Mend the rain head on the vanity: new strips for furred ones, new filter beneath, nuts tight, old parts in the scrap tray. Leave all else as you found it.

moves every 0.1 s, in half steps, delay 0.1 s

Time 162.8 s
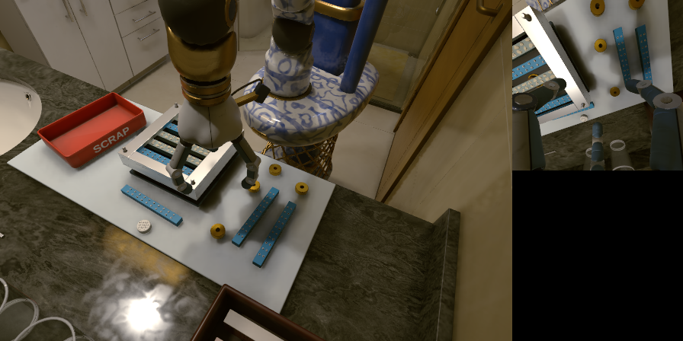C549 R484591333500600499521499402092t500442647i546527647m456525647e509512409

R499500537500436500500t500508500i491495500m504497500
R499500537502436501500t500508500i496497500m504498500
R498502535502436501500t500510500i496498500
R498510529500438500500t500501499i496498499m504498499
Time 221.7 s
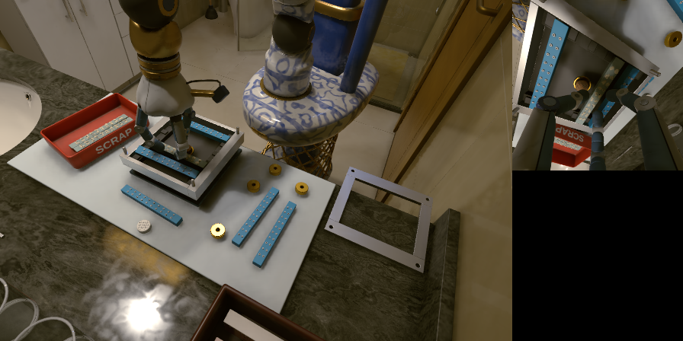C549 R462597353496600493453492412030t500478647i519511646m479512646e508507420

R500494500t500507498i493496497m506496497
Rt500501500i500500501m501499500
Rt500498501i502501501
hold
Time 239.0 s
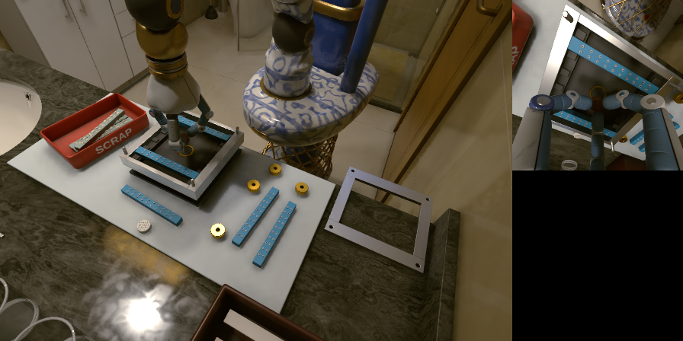C549 R466599359500600500588500452018t500483632i515508632m486508632e505506423

Rt500509494i487493491m513492491
Rt500510493i486493490m513492490
R495500503500502500500i485492489m514491489
R478500512500508500500t500511493
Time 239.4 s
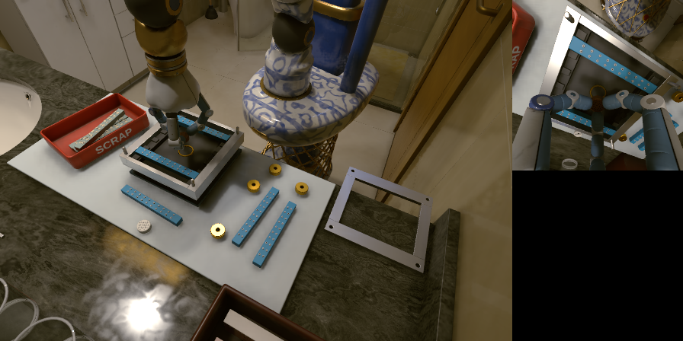C549 R465599359500600500588500452018t500483632i515508632m486508632e505506424

R455500524500514500500t500509494i487493491m512492491
R430500539500522500500t500508495i489494492m510493492
R410502548500526500500t500506496i490495494m509494494
R398504555500530500500i491496494m508495494
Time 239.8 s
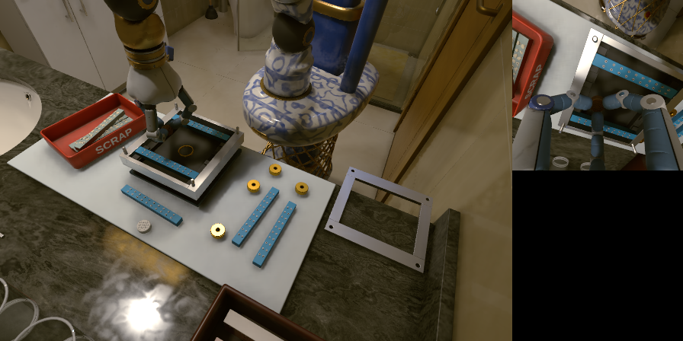C549 R452599367500600500580500440018t500483632i515508632m486508632e501507424

R395508556500532500500t500505496i492497495m507495495
R400512555500532500500t500505497i493497496m506495496
R405516553499530502500t500504497
R418516544499526502500t500505497e463520491
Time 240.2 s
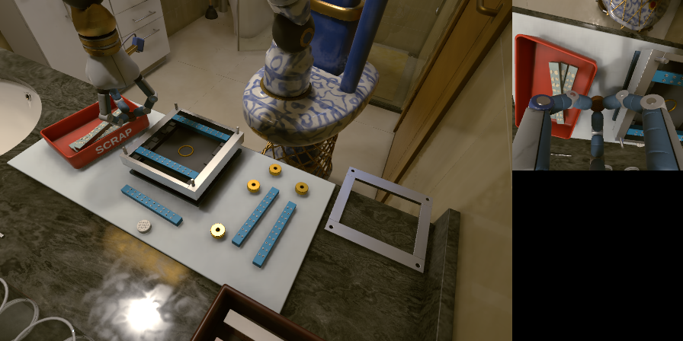C549 R433601377501600500566499425018t500483632i515508632m486508632e494510424

R433516536499522502500i492496495m507495495
R450512529501516502500i493497496m506495496
R464508523500512500500t500504498i494498497m505496497
R480504511500506500500
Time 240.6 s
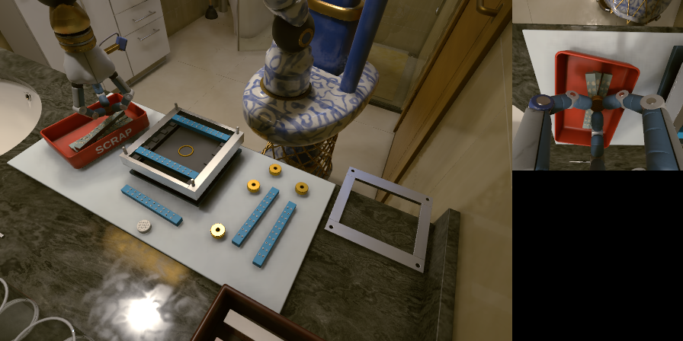C549 R419604385501600500553499415018t500483632i515508632m486508632e485515423

hold
hold
R502500501499500502500
hold
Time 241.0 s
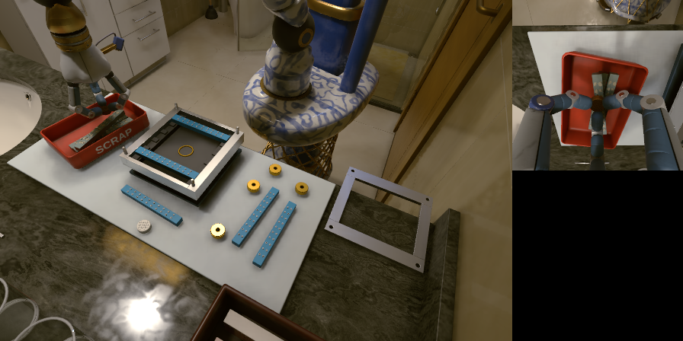C549 R418604385500600500553500415018t500483632i515508633m486508633e485515423

hold
R501512498
R501524498
R501526498
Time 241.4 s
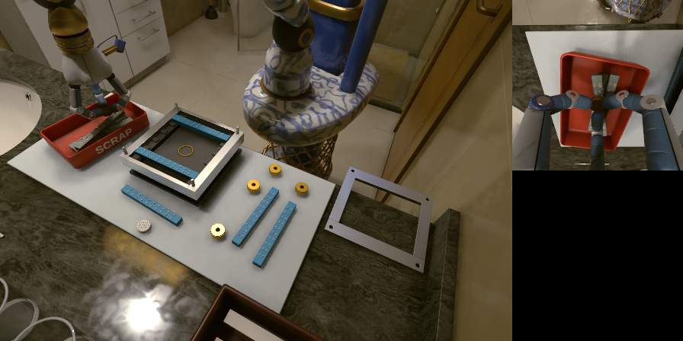C549 R418607385500600500553500415018t500483632i515508633m486508633e484515422

R500520500
R500512500
hold
Rt500505496i495496496m506496495
Ri494495496m507495495
Rt500504497i495496497m506497496
R500504500t500502499i498499499m502499499
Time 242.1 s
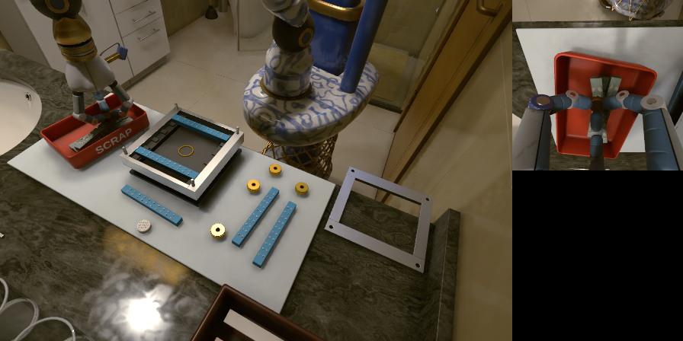C549 R418609385500600500553500415018t500483632i515508632m485506632e484516422

Rt500500501i500501500m500501500
Rt500499500i501502500m499501500
Rt500498500i502502500m498501500
Rt500497501i502502501m497502501
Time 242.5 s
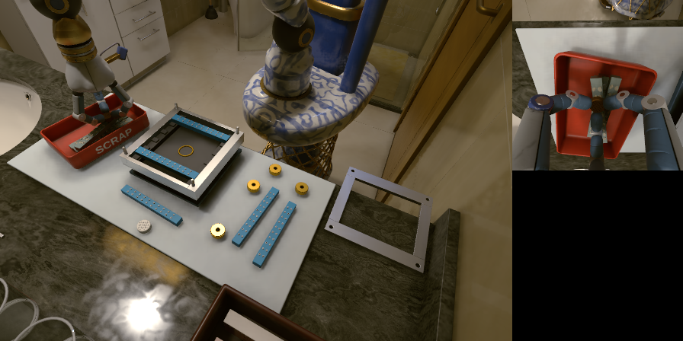C549 R418609385500600500553500415019t500482632i515509632m485507632e484516422

Rt500494501i505503501m494504501
Ri504502501
Rt500497500m497503500
Ri502500500
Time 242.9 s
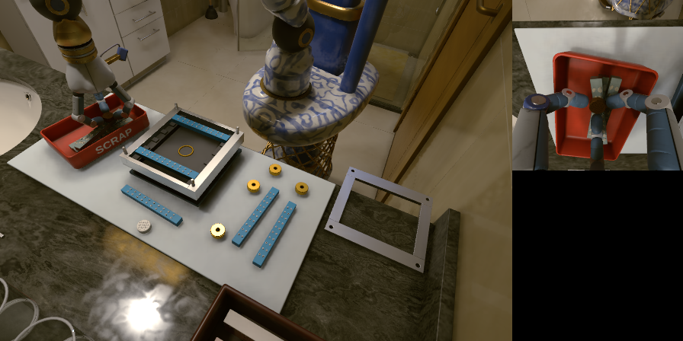C549 R418610385500600500553500415031t500476633i519512633m479511633e483516422

Rm500501500
R500498500
R500496500
R500492500
R500486500
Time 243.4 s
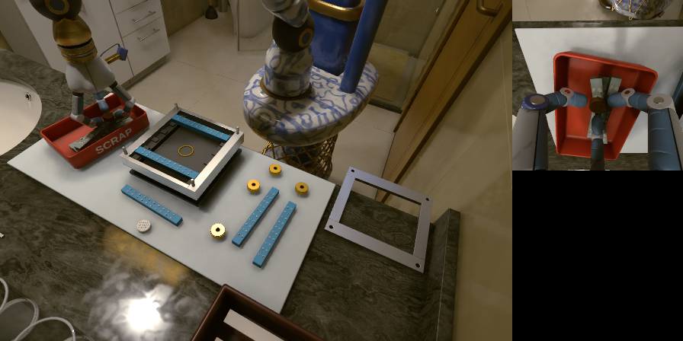C549 R418609385500600500553500415032t500476632i521512633m479512632e484516422

R500474500
R500468500
R500478500
R500492500
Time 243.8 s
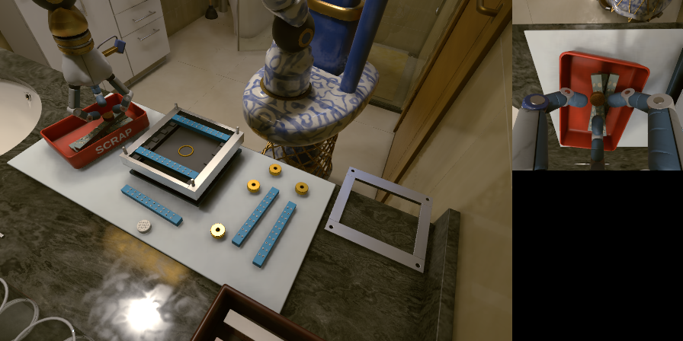C549 R418604385500600500553500415032t500476632i521512633m479512632e485515423

hold
hold
R509488484t500501500m501500500
R519476464502502499500
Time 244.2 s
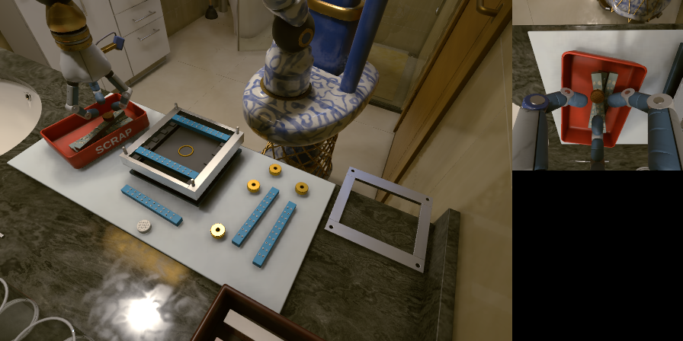C549 R418603384500600500553500415032t500476632i521512633m479512632e485515423

R534472435
R546476411500504500500
R552476397
R555478393498504499500
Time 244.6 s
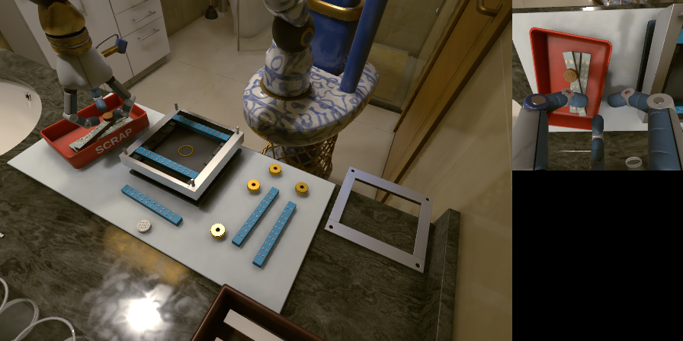C549 R426598369500600501551501414031t500477632i521512633m480512632e488515418

R556486391
R556494391500504500500
R556508391500504500500
R557520396
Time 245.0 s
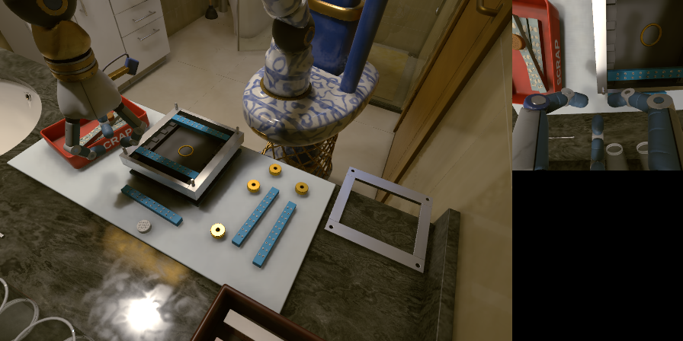C549 R439596343500600501548501412031t500477632i521512633m480512632e490521405

R552536403498502499500
R546548411498504499500
R537550426
R530546442498502499500
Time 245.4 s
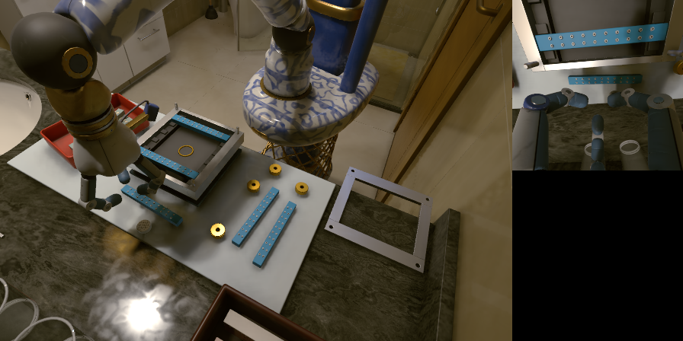C549 R448604326500600501546501411031t500477632i521512633m480512632e491529395

R519540464
R509536484
R503522497
hold
